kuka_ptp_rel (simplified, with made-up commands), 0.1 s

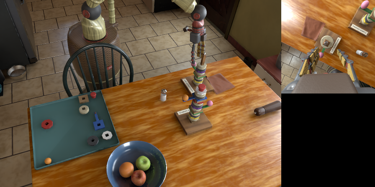R joints -26 27 24 67 -3 52 16, 703 313 215, 16 4 -99, 19 -98 -1, 69. Torso joints 162. Base. Camera 1381 -679 1130, -53 43 -73, 63 78 1

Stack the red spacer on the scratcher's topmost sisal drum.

PTP_REL {A1 0.89, A2 -2.83, A3 1.04, A4 2.97, A5 0.17, A6 -1.18, A7 -0.94}
